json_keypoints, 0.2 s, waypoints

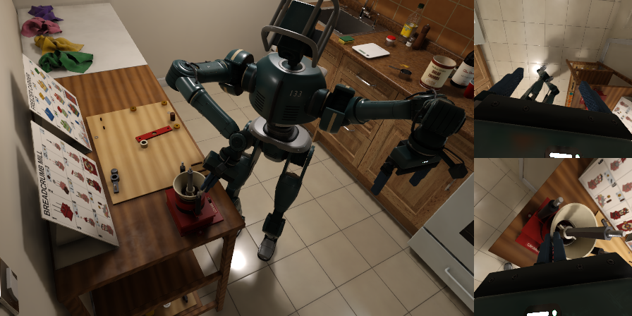R 512 -67 170, 44 -32 -84, 25 -85 45, 4. L 438 432 433, 0 1 -100, 72 -69 0, 110. Base. Camera 1095 266 989, -66 -27 -71, -47 88 10
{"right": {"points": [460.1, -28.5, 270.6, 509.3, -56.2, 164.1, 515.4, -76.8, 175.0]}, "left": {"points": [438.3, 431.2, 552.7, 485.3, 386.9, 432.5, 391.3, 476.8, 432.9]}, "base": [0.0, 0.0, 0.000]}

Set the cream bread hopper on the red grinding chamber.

{"right": {"points": [460.3, -29.1, 267.7, 509.6, -58.1, 161.8, 514.8, -75.2, 170.7]}, "left": {"points": [437.6, 432.2, 553.4, 484.5, 386.8, 433.6, 390.7, 476.8, 433.3]}}
